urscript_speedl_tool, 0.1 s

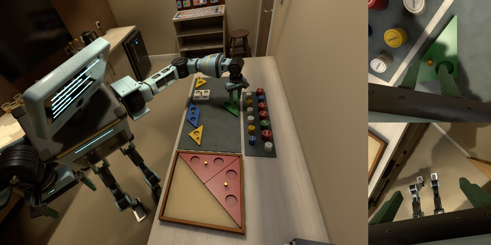R -431 494 213, 0 100 0, -78 0 -63, 110. L 185 694 841, 1 100 0, -98 1 -22, 36. Base. Camera 767, -12 70 70, 98 17 0

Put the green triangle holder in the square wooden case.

speedl(in_tool([0.000, 0.000, 0.000, 0.00, 0.00, 0.00]), a=5) # right
rq_move(0) # right
speedl(in_tool([0.003, -0.003, 0.055, 0.00, 0.00, 0.00]), a=5) # left
rq_move(171) # left
set_base([0.000, 0.000, 0.00])
